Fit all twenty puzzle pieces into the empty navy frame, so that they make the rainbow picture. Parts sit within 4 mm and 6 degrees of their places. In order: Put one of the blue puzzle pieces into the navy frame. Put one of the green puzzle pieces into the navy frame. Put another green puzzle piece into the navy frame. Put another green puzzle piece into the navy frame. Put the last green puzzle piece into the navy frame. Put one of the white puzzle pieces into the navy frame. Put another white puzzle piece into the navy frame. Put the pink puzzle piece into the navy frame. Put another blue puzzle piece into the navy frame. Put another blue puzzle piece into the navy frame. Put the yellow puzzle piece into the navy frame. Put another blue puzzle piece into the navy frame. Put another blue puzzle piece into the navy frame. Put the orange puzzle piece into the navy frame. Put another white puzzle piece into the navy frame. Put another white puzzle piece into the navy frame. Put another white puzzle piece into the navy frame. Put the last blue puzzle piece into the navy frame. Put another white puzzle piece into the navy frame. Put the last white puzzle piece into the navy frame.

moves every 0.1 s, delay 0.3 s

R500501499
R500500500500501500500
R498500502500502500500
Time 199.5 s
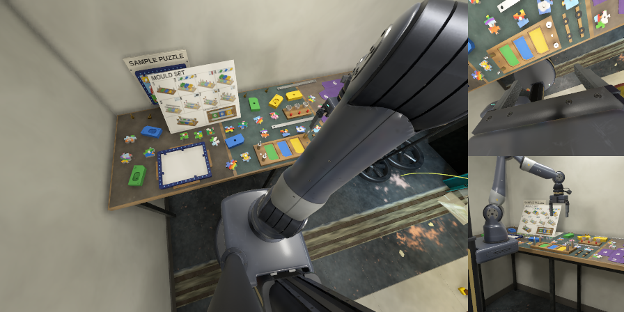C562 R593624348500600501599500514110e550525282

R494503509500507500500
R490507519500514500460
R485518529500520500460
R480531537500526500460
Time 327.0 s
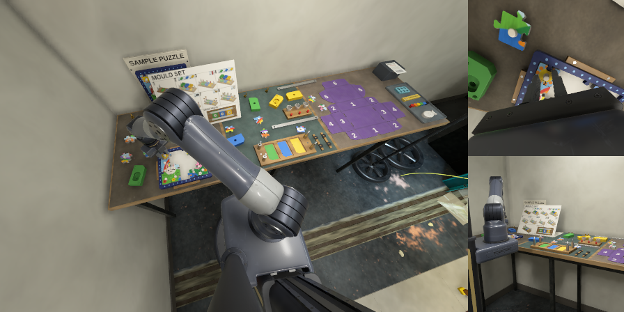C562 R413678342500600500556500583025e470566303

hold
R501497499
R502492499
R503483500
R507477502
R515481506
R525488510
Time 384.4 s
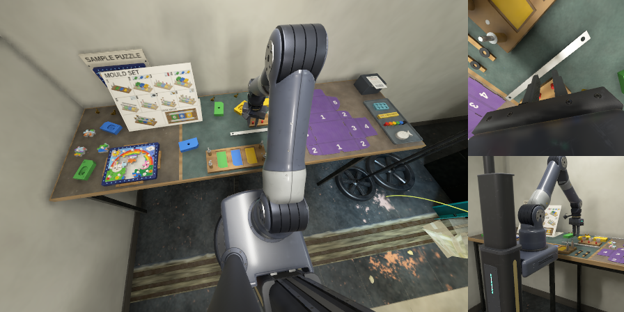C562 R528666383500600500404500528026e532544322

R546501517500511500500
R546501517500511499500
R547502518500511499500
R545503517501511500500
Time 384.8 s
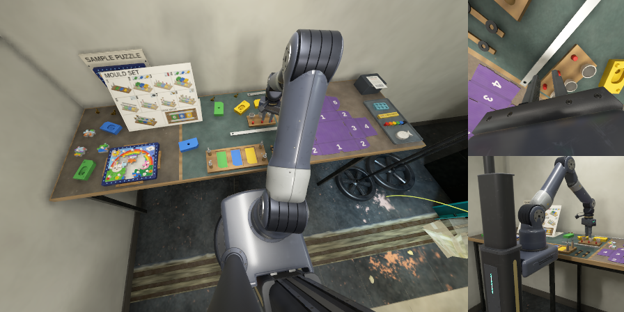C562 R549666392500600500410500543026e543549326

R544505516501510500500
R537506514500508499500
R528506510500507499500
R517504506
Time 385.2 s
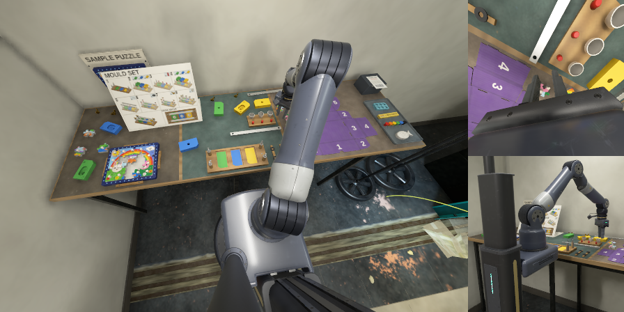C562 R569667400500600500419500558026e553556330

R508502502501502500500
hold
R500500499
hold
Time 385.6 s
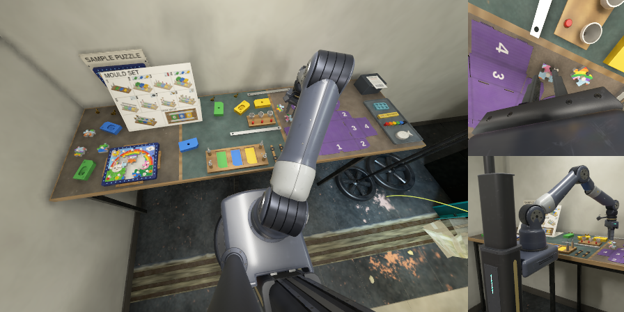C562 R582669405500600500425500566026e560563334

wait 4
R499500498
hold
hold
hold
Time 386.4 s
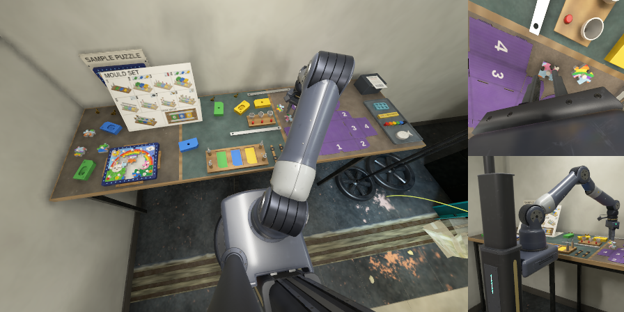C562 R583669405500600500425500566026e560563334

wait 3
R501501501
R503501504
R504503505
R504506504
R502512502
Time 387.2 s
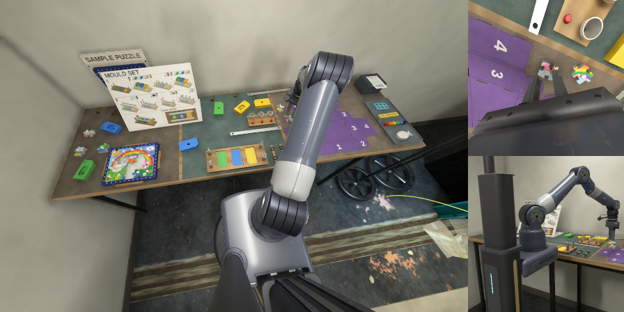C562 R583669406500600500425500566026e560563334

R501517500
R500520498
R499520498
R499514498
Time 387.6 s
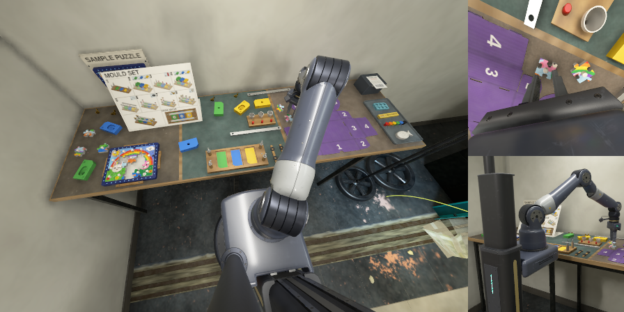C562 R584673408500600500425500566026e561567336

R500508498
hold
hold
R499500499500500500480
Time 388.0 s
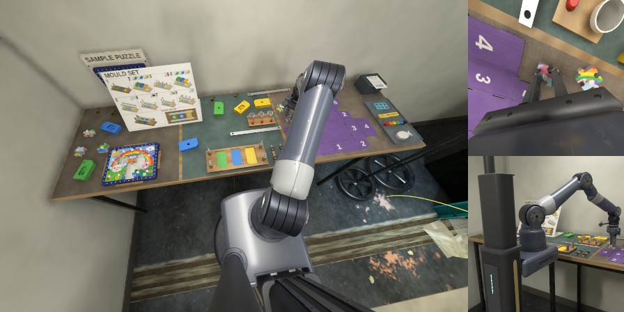C562 R584680408500600500425500566026e562571338

hold
hold
R500501498
hold
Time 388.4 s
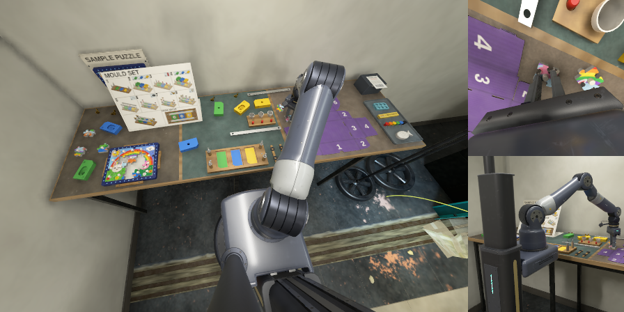C562 R584680408500600500425500566016e562571339

hold
R500496498500500500496
R500490498
R498479498500501500500
R494470496500503500500
R485466492500507500500
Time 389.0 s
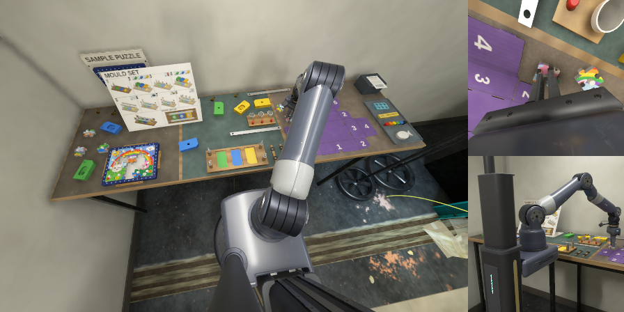C562 R584680408500600500425500566010e562571339

R475464489500511500500
R464465485500516500500
R456468482500520500500
R452477480500522500500
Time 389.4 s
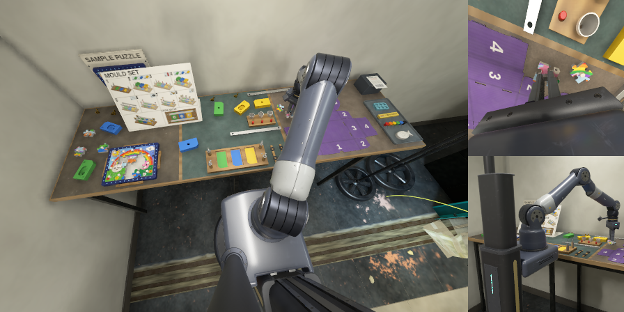C562 R581668407500600500429500570010e559563334

R452487480500522500500
R451494480500522500500
R451498480500523500500
R451501480500523500500
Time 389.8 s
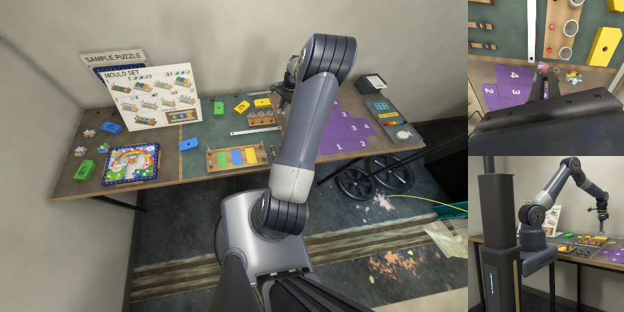C562 R563655400500600500452500588010e549549326

R452501481500522501500
R451500480500523501500
R452500480500523500500
R452501480500523500500
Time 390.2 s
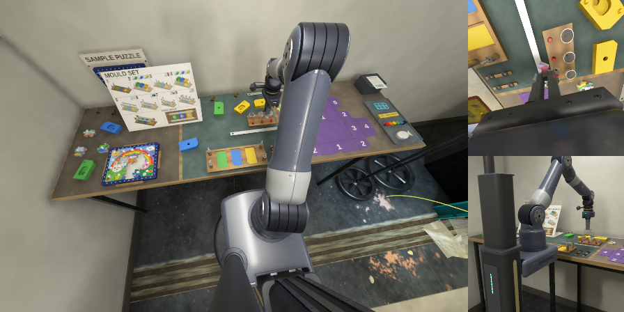C562 R541653392501600500484500599010e538543320

R452500481500523500500
R451500480500523500500
R451500480501522500500
R452500481501523501500
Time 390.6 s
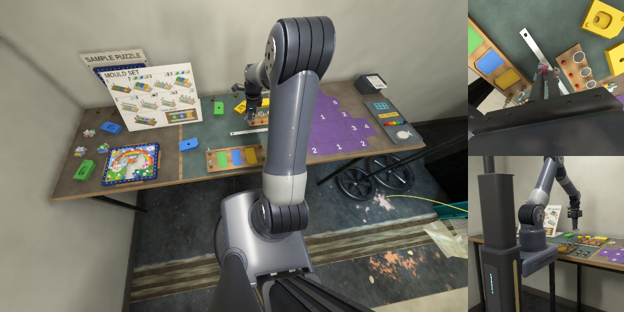C562 R520653384501600500518500598010e529539315

R452501481500523501500
R452501480500523501500
R452501480500523500500
R453500481500523500500
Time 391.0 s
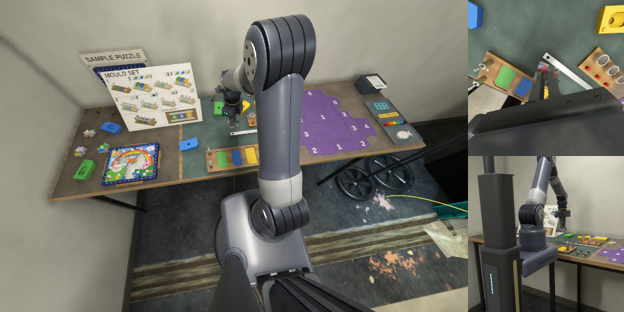C562 R498653376501600500551499586010e519538310

R452500481500523501500
R452500481501523501500
R452500481501523500500
R452500480500523500500
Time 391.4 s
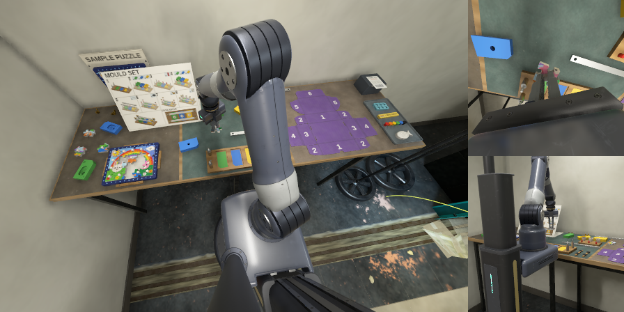C562 R476653367501600500577499564010e509539307

R452500480500523501500
R452501481500523501500
R452500481500523501500
R452500481500523501500
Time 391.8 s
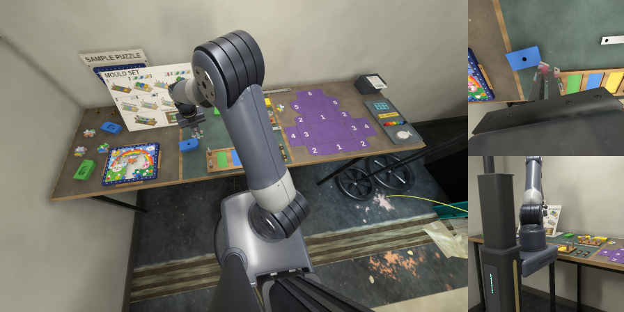C562 R454653359501600500594499534010e499542304

R453500481501522500500
R452500480501522500500
R452500480500523501500
R452500481500523501500
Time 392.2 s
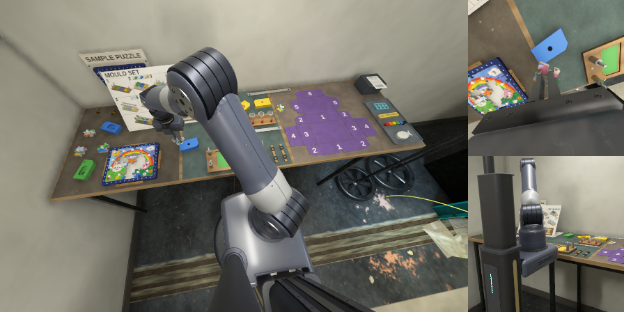C562 R433653351500600500600500500010e488547302

R453501482501523501500
R453504481501523501500
R456508481500521501500
R463518484500518501500
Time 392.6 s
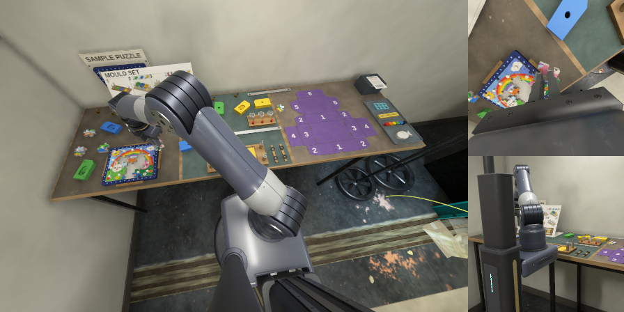C562 R411653343501600499594499466010e476556299

R472528488500514500500
R484532493500508500500
R493531496501504501500
R499521497
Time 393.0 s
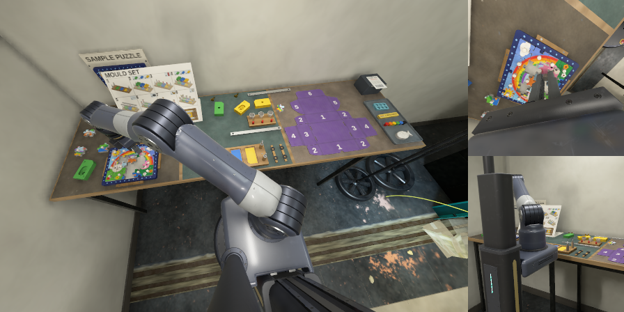C562 R391657335500600500579499439010e464570297

R501511498
hold
hold
hold
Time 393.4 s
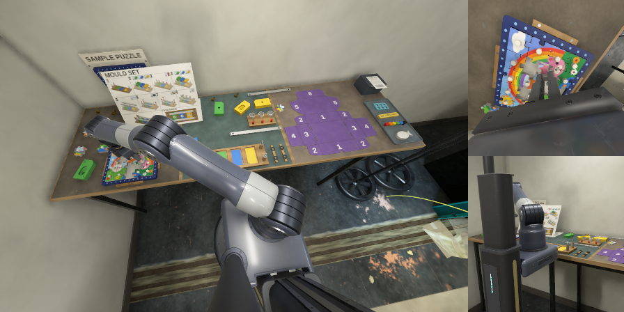C562 R386669334500600500574500432010e459580297

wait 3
R501500497
R500500495
R499500492
R498500490
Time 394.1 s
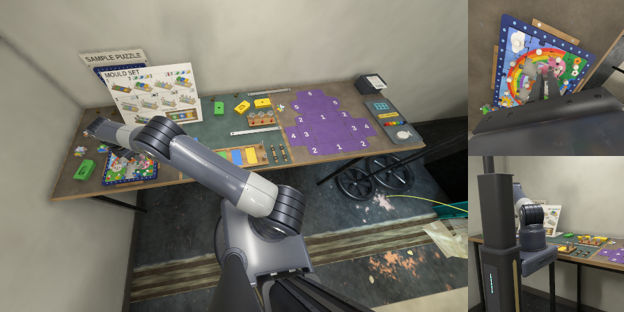C562 R386670334500600500574500432010e459580297

R498500491500499500500
R499500494
hold
hold
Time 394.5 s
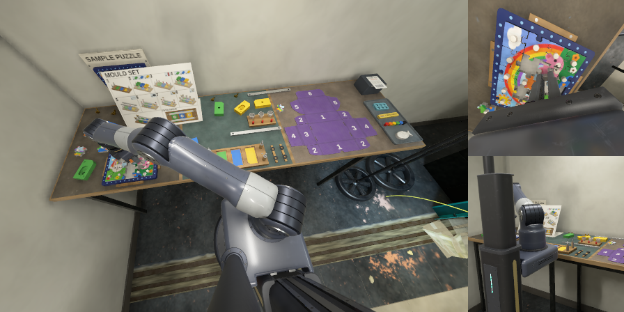C562 R385670331500600500574500432010e458580296

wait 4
R502502499
R502505498
R502509498
R502512498500501500500
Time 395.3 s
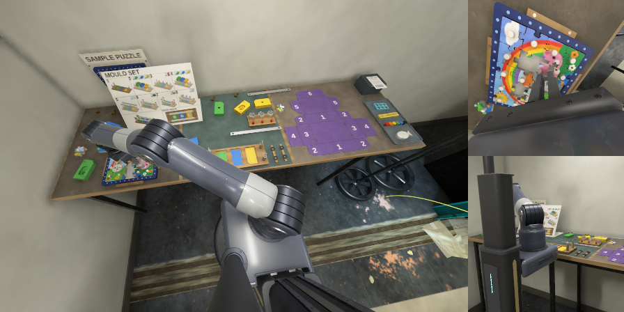C562 R384670330500600500574500433010e458581295

R502512499
R502510499
R502508499
R502506498
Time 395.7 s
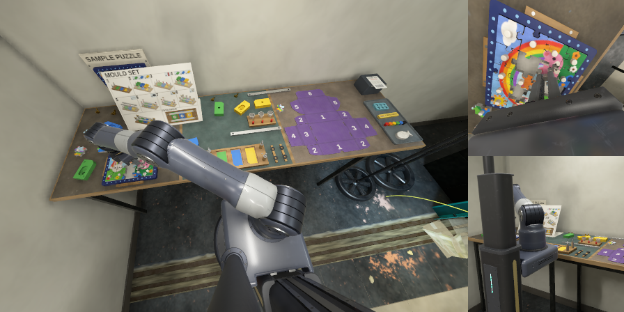C562 R384674330500600500574500433010e457583296

R502504499
R502503499
hold
hold
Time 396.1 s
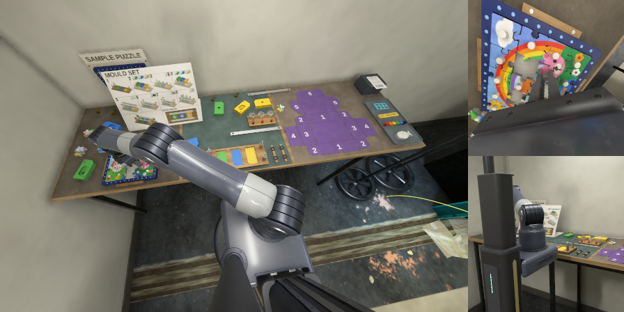C562 R384678330500600500574500432010e457585296

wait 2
R503500498
R504500498
R504500499
hold
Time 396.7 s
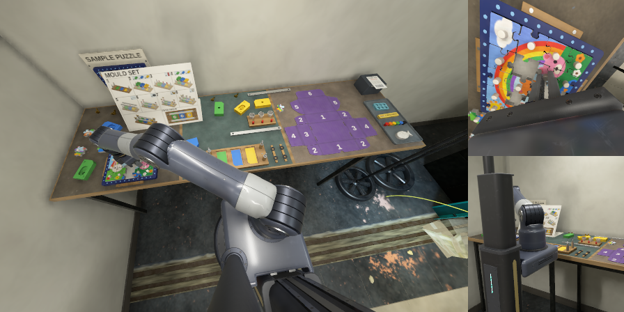C562 R384678330500600500574500432010e457585296

hold
R502500499500500500516
hold
hold
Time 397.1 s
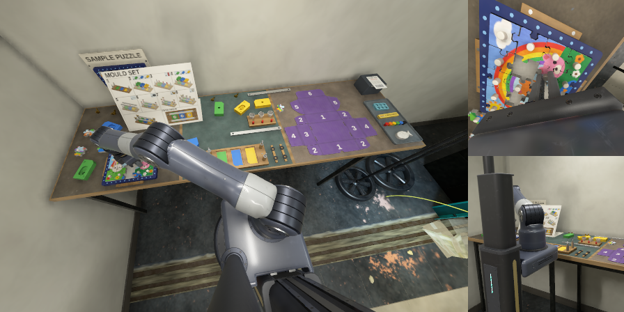C562 R385678330500600500574500433010e457584296

hold
hold
hold
R502494498
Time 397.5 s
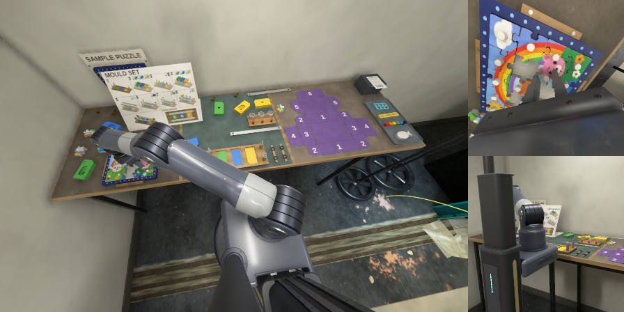C562 R385678330500600500574500433026e457584296

R503487499
R504475500
R507466502500499500500
R516471505500498500500
R526483510500497500500
